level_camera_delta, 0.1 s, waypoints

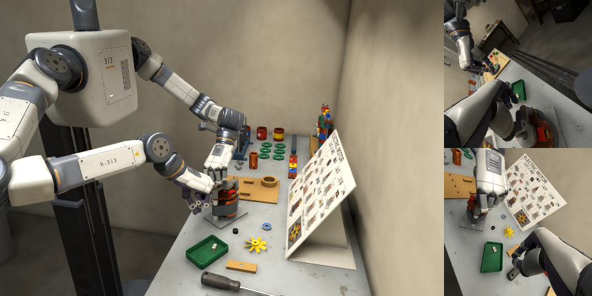R -68 466 680, -2 100 -1, 96 2 29, 0, tips 13 38 123, 19 48 125, 7 44 68, -10 41 61, -21 40 55. L -26 500 859, 6 100 -3, 47 0 88, 7, tips 18 -31 106, 18 -63 108, 6 -43 74, -10 -40 66, -21 -39 59. Base. Camera 644, 0 39 92, 100 1 0

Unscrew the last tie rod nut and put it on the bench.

R500499500500499500500t502504499i500502500m500500500r500500500l500500500 L500509500500498500501t500501500i500500500m500500500r500500500l500500500 B500500500
